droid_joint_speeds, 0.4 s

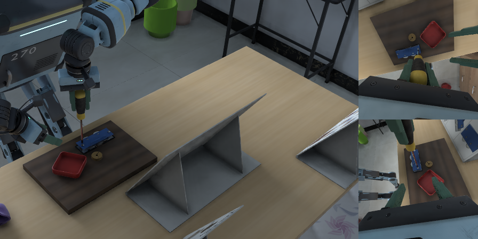R joints 129 65 -106 116 125 -50 -55, 453 -179 926, 0 70 -71, 100 0 0, 70. L joints 145 1 -104 88 -64 78 52, 452 -68 979, 0 0 -100, -47 -88 0, 29. Torso joints 370. Base. Camera 1439 -730 1895, -52 58 -63, 70 71 8

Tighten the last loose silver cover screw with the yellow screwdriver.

[0.00, 0.00, 0.00, 0.00, 0.00, 0.00, 0.00, 0.37, 0.23, -0.08, -0.27, 0.00, 0.27, -0.22, 2.01, 1.00, -0.001, 0.000, 0.000, 0.000]
